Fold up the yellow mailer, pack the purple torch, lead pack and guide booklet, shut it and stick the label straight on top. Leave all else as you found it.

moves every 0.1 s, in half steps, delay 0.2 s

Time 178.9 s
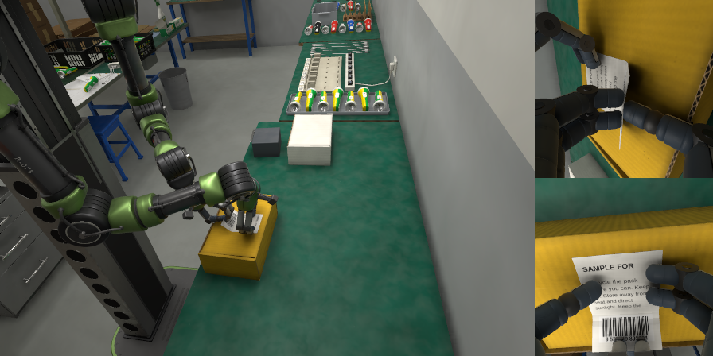C538 R465672416493600502479500402037t500472630i512527631m488526631e382619379 L450670419573567485435574514000t500506629i512493630m488493631e381618502

R486522502
R496528501
R500526500
R498528500
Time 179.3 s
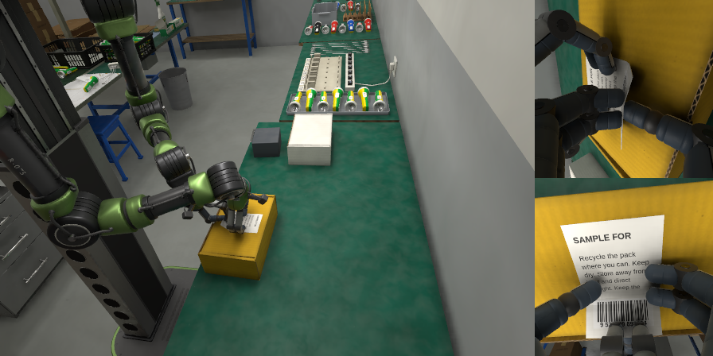C538 R460673417493600502479500402037t500472630i512526631m488526631e376620378 L450670419573567485435574514000t500506629i512493630m488493631e381618502

Ri500500501
Rt500499501
hold
Rt500499502
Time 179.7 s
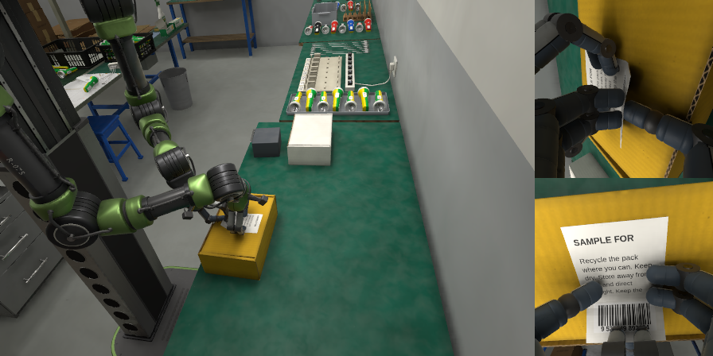C538 R460674417495600502479501402036t500473628i512527629m488527630e376620378 L450670419573567485435574514000t500506629i512493630m488493631e381618502

Rt500500501i500500502m500499500
Rt500503500i500498501m500496499
Rt500506498i500495500m500494498 L502498500t500498499i500502499m500502499
Rt500507498i500494500 L504496501498500498500t500500501i500501500m500501500
L506494499499500496500t500502500i500498500m500499500
Rt500502502i500497503m500499501 L506492499499500494500t500503500i500497500m500497500
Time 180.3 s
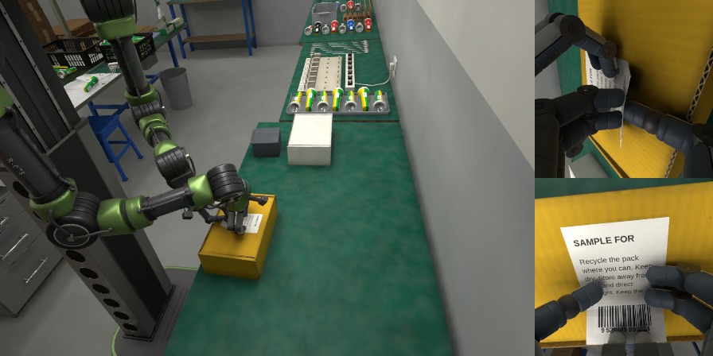C538 R460674418495600502479501402033t500475626i512526627m488523629e376620378 L450670419573567485435574514000t500506629i512493630m488493631e381618502

Rt500499503i500499503m500501502 L504490501499500494500t500504500i500496500m500496500
R496518499500500502500t500497504i500500504m500503502 L502488500497500492500t500509499i500492500m500492499
Rt500496504i500501504 L498488502497500492500t500515499i500488500m500488499
Rt500495504i500502504m500504502 L493490503497500492500t500515498i500491500
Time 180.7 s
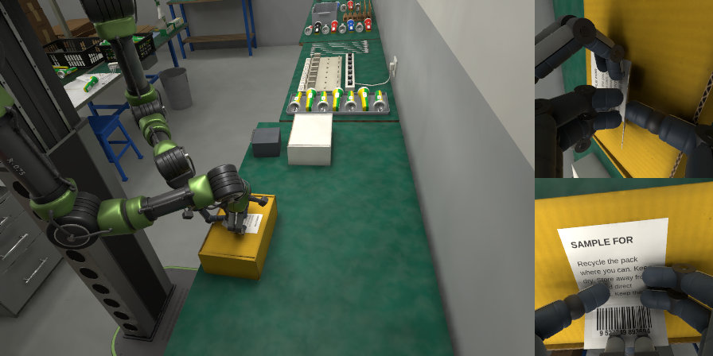C538 R460675417494600502479500402025t500480625i512523626m488521628e376620378 L451669419575565484437576514002t500510630i512490630m488491631e381618502

L487492504499502494500t500511498
Rt500494504 L483494506
Rm500504502 L479496505t500500497
Ri500503504 L475498506t500497497
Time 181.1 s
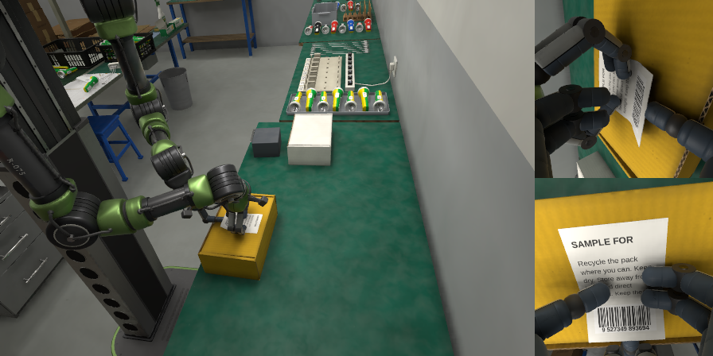C538 R460675417495600502479501402026t500480625i512523627m488522628e376620378 L451667419578561483441580513031t500528631i512480630m488480630e381618504

L471498508t500496496
L469496508t500495497
Rt500493504 L479498505t500496501
L483500504
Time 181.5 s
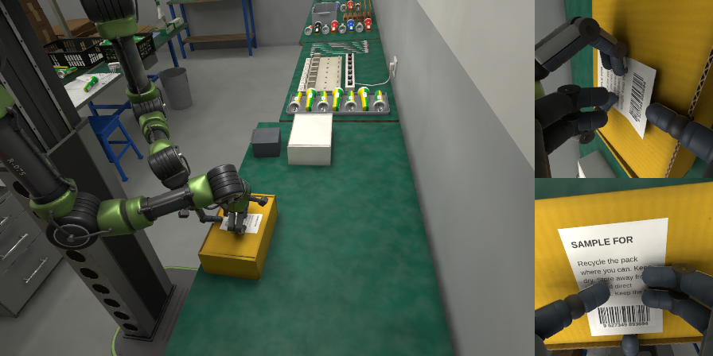C538 R460675417495600502479501402026t500480625i512523627m488522628e376620378 L448667420578560483441580513030t500527628i512479630m488479630e381617506

L488498502t500498502
hold
hold
hold
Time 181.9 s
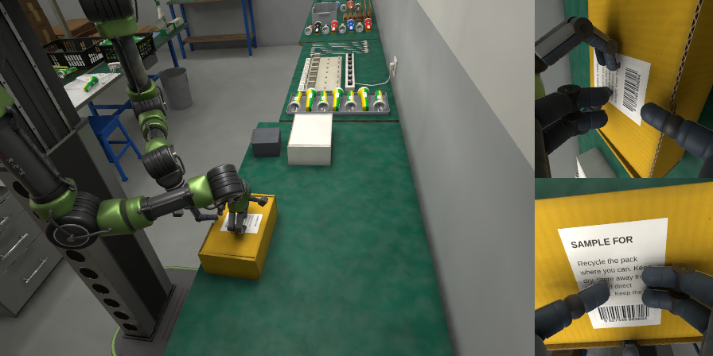C538 R460675417495600502479501402026t500479625i512523627m488522628e376620378 L445667421578560483441580513027t500523629i512479630m488479630e381617508

hold
hold
hold
L502502500
L504502501
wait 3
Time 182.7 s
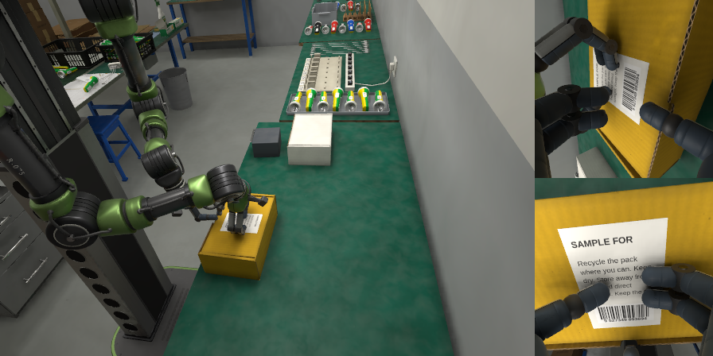C538 R460675417495600502479501402026t500479625i512523627m488522628e376620378 L444667421578560483441580513026t500522629i512479630m488479630e381617508

L483496506498500498500t500504500i500495500m500496500
R498516500 L466490511499500494500t500513503i500487503m500487503
R498500500 L451482519497500490500t500520513i500479514m500480514
R494480499 L449478529498502488500t500516514i500481515m500481515
R479460505 L463478549496502485500i500489511
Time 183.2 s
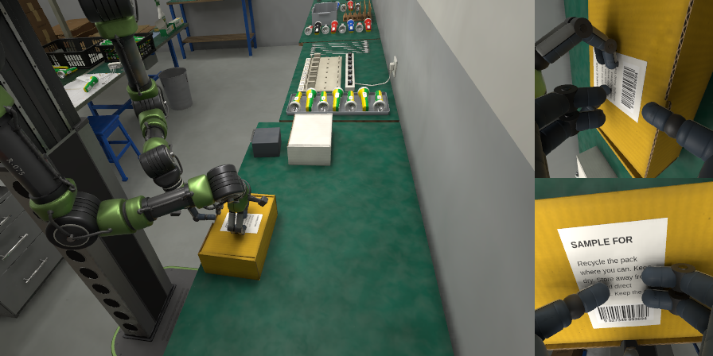C538 R460675417495600502479501402026t500479625i512523627m488523628e376620378 L442666421579559483442580513035t500527630i512475631m488475631e381616510

R462450509500502502500 L479480574496500483500t500505505i500496504m500496504
R448464513t500499501m500501501 L497482603496500483500
R442492512 L512484623496500485500
R456518510m500501500 L525488635498500488500
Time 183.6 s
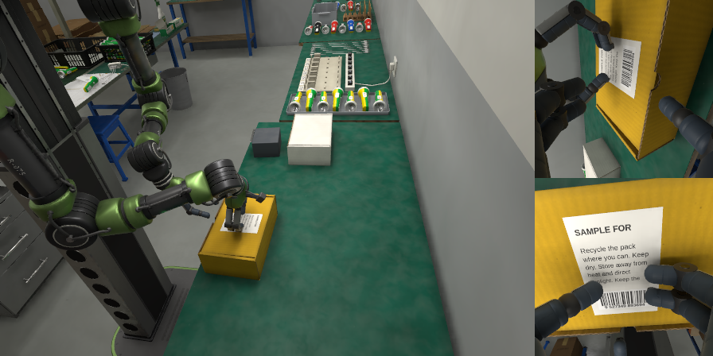C538 R458670418494600502478500402035t500473629i512526630m488525630e374620378 L436663428583553481448585512071t500544644i512456646m488456646e383613521

R475534504 L531492636498500488500
R490534503 L529494617
R494530499 L523496594499500492500
R498522498 L518498573
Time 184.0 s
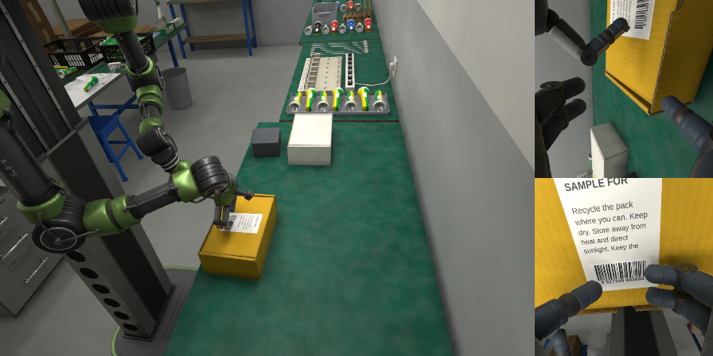C538 R451671420493600501478500402036t500472630i512526630m488526631e368620376 L440660449586546480455589510073t500546646i512455646m488456646e372602538

R498520498 L515500565499500496500
R498518498 L513500552
Ri500501501
L506498513500500498500
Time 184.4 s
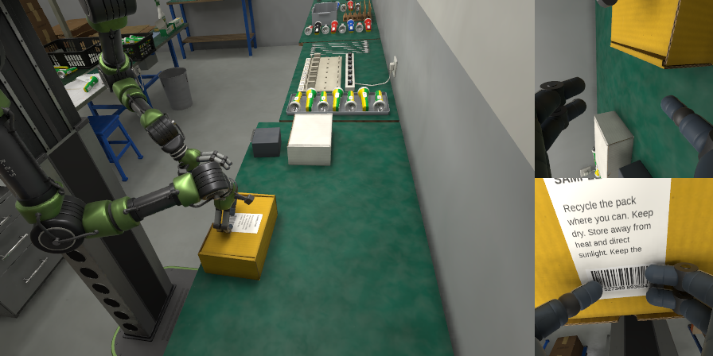C538 R450674420493600502478500402036t500473629i512526630m488526630e368620376 L443660463588543480458590510073t500546646i512455646m488456646e347595533

Rt500499502 L503500505
hold
Ri500501502
hold
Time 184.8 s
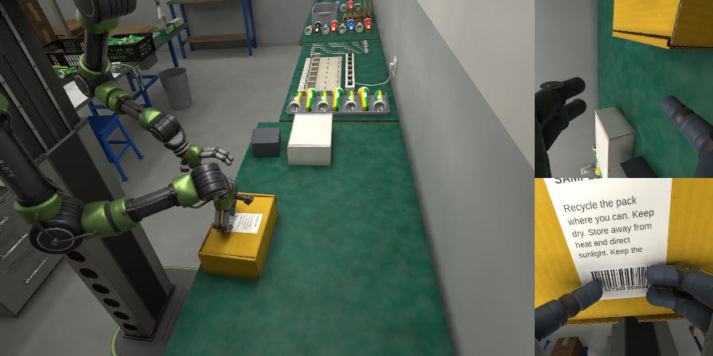C538 R450674420494600502478501402036t500473628i512526629m488526630e368620376 L444660467588542480459591509073t500546646i512455646m488456646e336593524

Rt500498503i500500503
R499512496t500492503i500505503m500505500
R499496496t500481513i500517513m500513510
R497474495t500473519i500521519m500513515
R492448489t500476518i500522518
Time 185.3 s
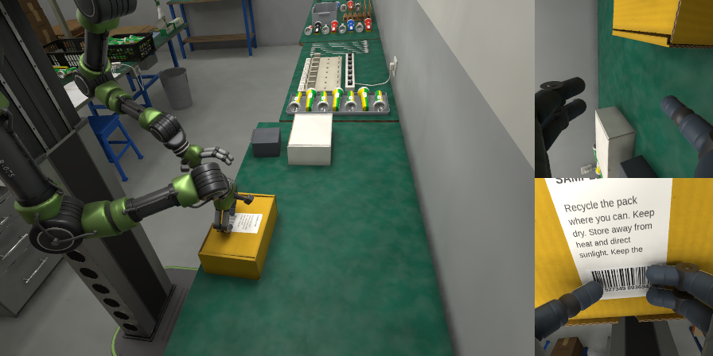C538 R450674420494600502478501402037t500473629i512526629m488527631e368620376 L444660467588542480459591509073t500546646i512455646m488456646e336593524

R483430479t500487509m500505506
R471412461t500501501i500513504m500504503
R457404447t500506498i500499499
R443418433i500495498
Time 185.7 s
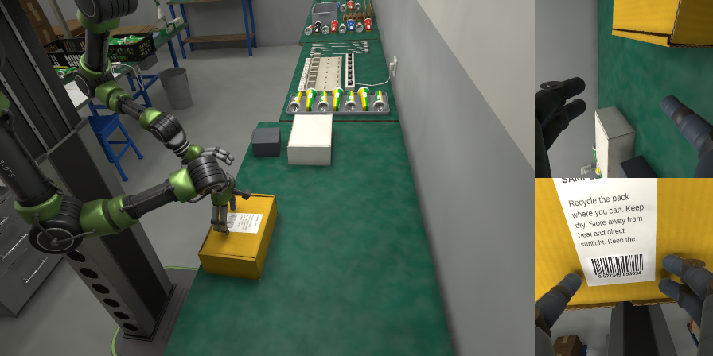C538 R449667419493600502478500402079t500448648i512547649m488541645e367620375 L444660467588542480459591509073t500546646i512455646m488456646e336593524

R441438431t500503498i500494497
R455462447
hold
hold
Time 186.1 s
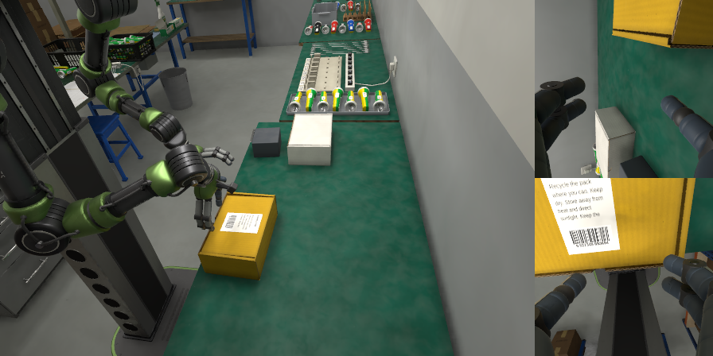C538 R442654409494600502478501403074t500454646i512545648m488545647e359619374 L444660467588542480459591510073t500546646i512455646m488456646e336593524

hold
hold
hold
hold
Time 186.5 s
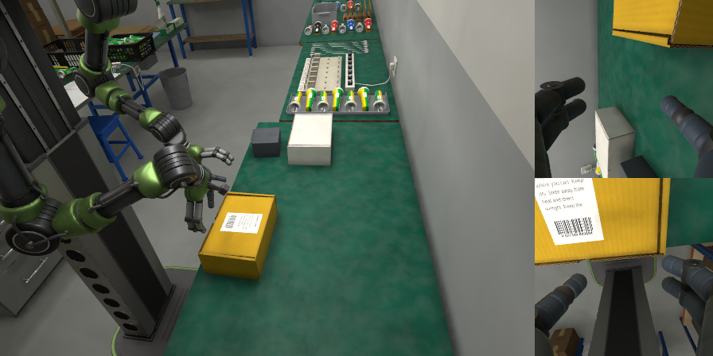C538 R439651406493600502478500402072t500455645i512544647m488545647e357619374 L444660467588542480459591510073t500546646i512455646m488456646e336593524

hold
R500500498
R500502498
hold
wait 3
